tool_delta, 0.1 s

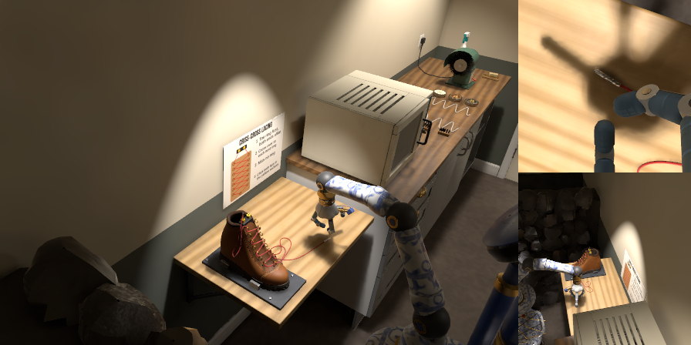R 330 1166 1413, 17 98 14, -74 21 -64, 66, tips 0 -88 140, 15 9 133, -15 8 133. Base. Camera 2038, 3 54 84, 100 -5 0

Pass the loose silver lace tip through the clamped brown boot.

R500503512500500500508t500489494i500500500m500500500 B500500500
